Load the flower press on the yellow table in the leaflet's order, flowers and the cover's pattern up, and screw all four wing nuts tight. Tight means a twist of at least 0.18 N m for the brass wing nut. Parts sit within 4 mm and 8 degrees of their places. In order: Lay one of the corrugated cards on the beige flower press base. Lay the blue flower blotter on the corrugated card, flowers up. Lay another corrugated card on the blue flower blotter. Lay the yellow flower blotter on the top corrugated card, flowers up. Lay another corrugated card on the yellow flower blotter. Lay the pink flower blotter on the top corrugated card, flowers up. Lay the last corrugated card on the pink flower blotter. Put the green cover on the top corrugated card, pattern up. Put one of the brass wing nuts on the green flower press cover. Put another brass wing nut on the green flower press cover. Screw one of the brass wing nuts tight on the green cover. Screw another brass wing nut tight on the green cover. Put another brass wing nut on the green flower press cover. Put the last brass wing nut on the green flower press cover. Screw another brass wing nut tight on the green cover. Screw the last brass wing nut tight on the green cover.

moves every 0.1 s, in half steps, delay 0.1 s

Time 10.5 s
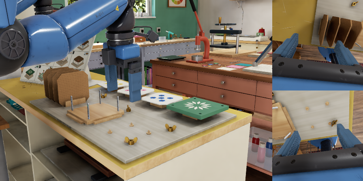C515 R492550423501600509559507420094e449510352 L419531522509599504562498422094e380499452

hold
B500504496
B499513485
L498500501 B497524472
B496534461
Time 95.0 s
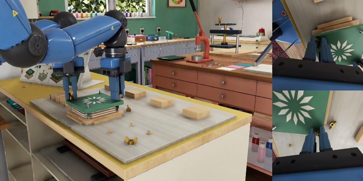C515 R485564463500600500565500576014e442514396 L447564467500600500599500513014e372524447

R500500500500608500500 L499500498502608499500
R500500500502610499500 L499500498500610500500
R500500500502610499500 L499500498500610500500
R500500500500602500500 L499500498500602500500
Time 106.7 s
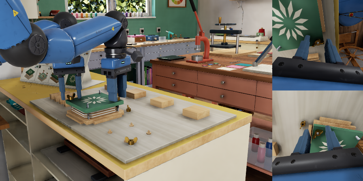C515 R485564463500600500467500406040e442514396 L447564467500600500412500452040e372524446

R500500500502390499500 L500500500500392500500
R500500500502390499482 L500500500499390498482
R500500500499392498500 L500500500499390498500
R499500498499400498500 L498500501500400500500
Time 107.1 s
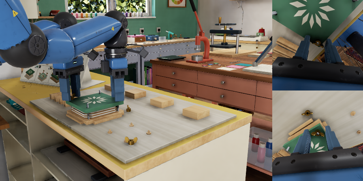C515 R485564463500600500538500408039e442514396 L447564467500600500467500406039e372524446

R500498500500438500500 L498498501500438500500
R500498500500478500500 L500498500500478500500
hold
R500500500500500500489 L499500498500502500489
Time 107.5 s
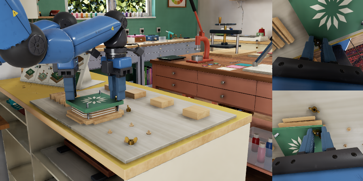C515 R485564463500600500571500429022e442514396 L447564467500600500505500400022e372524447

R500500500
L499500498500500500500
hold
R500500500500508500500 L500500500500508500500
R500500500500548500500 L500500500500546500500
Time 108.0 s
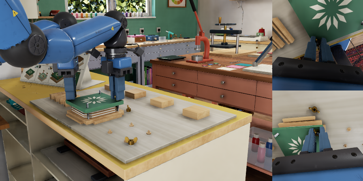C515 R485564463500600500570500429014e442514396 L447564467500600500505500400014e372524447

R500500500500588500500 L500500500500588500500
R500500500500604500500 L500500500500606500500
R500500500500608500500 L500500500500608500500
R500500500500610500500 L500500500500608500500
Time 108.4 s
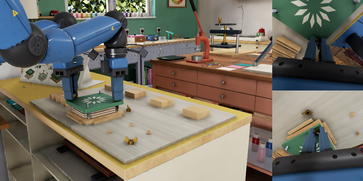C515 R485564463500600500512500401014e442514396 L447564467500600500443500418014e372524447

R500500500502610499500 L500500500500610500500
R498500501502610499500 L500500500500610500500
R498500501501610502500 L500500500502610499500
R498500501501608502500 L500500500502610499500
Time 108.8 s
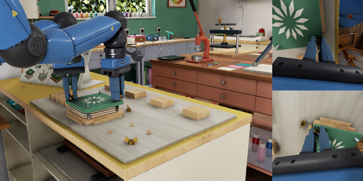C515 R485564462501600500434501425014e442514396 L447564467500600500401500488014e372524447

R500500500500608500500 L500500500500608500500
R500500500500608500500 L500500500500608500500
R501500502500610500500 L500500500500610500500
R501500502502610499500 L500500500500608500500
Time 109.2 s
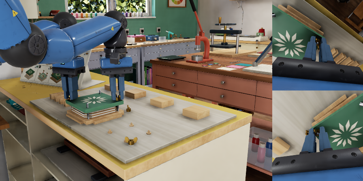C515 R485564462500600500400500498014e442514396 L447564467500600500424500565014e372524447

R501500502502610499500 L500500500500608500500
R500500500500608500500 L500500500500610500500
R500500500500608500500 L500500500502610499500
R500500500500610500500 L500500500502608499500
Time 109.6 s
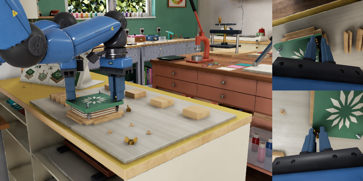C515 R485564463500600500424500565014e442514396 L447564467500600500487500599014e372524447

R500500500502608499500 L500500500500608500500
R500500500502608499500 L500500500501610502500
R500500500501610502500 L500500500500610500500
R502500499501610502500 L500500500500608500500
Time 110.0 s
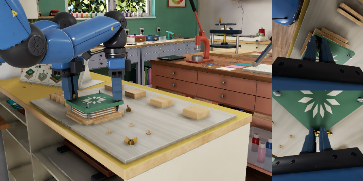C515 R485564463501600500497500600014e441514396 L447564467500600500565500576014e372524447

R502500499500608500500 L500500500500608500500
R502500499500608500500 L499500498502610499500
R500500500500610500500 L499500498502610499500
R500500500500610500500 L499500498500608500500
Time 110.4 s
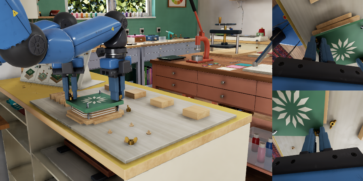C515 R485564463500600500572500569014e442514396 L447564467501600500600499503014e372524447

R499500498500610500500 L499500498501608502500
R499500498500608500500 L499500498501610502500
R499500498500600500500 L500500500500602500500
R499500498500562500500 L500500500500562500500
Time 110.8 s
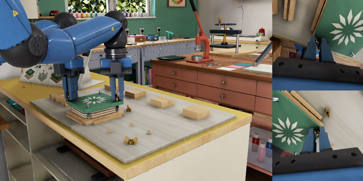C515 R485564463500600500600500492014e442514396 L447565467500600500569500428014e372524446

R499500498500522500500 L500500500500522500500
hold
hold
R500500500500500500526 L500500500500498500526
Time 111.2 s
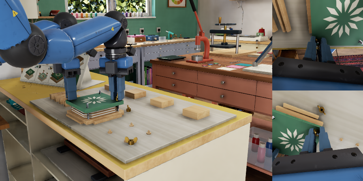C515 R485564463500600500594500465014e442514396 L447565467500600500546500411014e372524446

hold
L500500500500500500500
hold
hold
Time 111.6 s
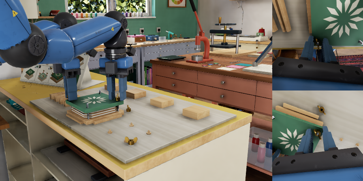C515 R485565463500600500594500465035e442514396 L447565467500600500546500411030e372524447

hold
R500498500500492500500 L499500498500492500500
R500498500500454500500 L499500498500454500500
R500500500500412500500 L500498500500412500500
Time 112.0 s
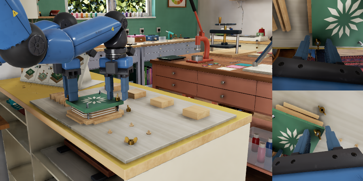C515 R485564463500600500596500472040e442514396 L447565467500600500553500415040e372524446

R499500498500394500500 L498498501500394500500
R500500500499392498500 L500500500500392500500
R500500500499392498500 L500500500500392500500
R498498501500392500500 L500500500500392500500
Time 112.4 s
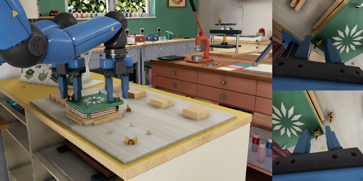C515 R485565463501600500582499558040e442514396 L447565467500600500599500488040e372524447

R499498498500390500500 L500500500500390500500
R499500498500390500500 L500500500500390500500
R500500500498392501500 L500498500500392500500
R500500500498392501500 L500498500500392500500
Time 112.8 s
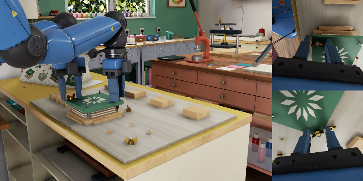C515 R485565463500600500522500598040e441514395 L447565467500600500582500558040e372524447

R500500500500392500500 L500500500500392500500
R500500500500390500500 L499500498500392500500
R500498500500390500500 L499500498500390500500
R500498500500392500500 L500500500499390498500
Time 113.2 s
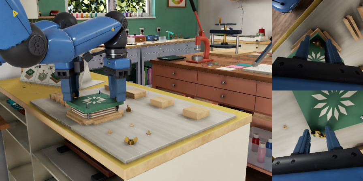C515 R485565463500600500442500582040e442514396 L447565467500600500512500599040e372524447

R500500500499392498500 L500498500499392498500
R500500500499392498500 L498498501500392500500
R499500498500390500500 L498500501500390500500
R499500498500390500500 L500500500500390500500
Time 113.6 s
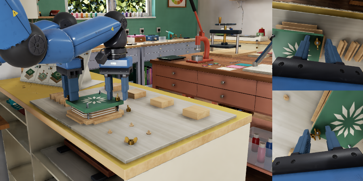C515 R485564463501600500401500512040e442514396 L447565467500600500434500575040e372524446

R500500500500392500500 L499500498498392501500
R500498500500392500500 L499500498500392500500
R500498500500392500500 L500500500500392500500
R500500500499392498500 L500498500499392498500
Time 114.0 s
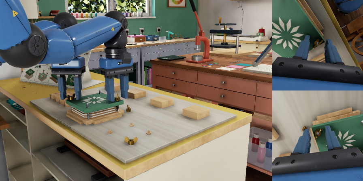C515 R485564463500600500424500435040e442514396 L447565467500600500400500502040e372524446

R500500500499390498500 L500498500499390498500
R498500501500390500500 L500500500500390500500
R500498500500392500500 L500500500500392500500
R500498500500392500482 L500500500500392500482
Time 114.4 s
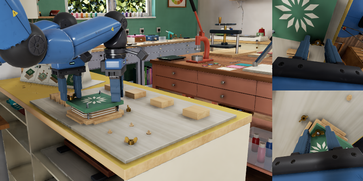C515 R485565463500600500498500400040e442514396 L447565467500600500432500427040e372524447

R499500498500392500500 L500500500500392500500
R499500498500398500500 L500500500500398500500
R500500500500436500500 L499498498500436500500
hold
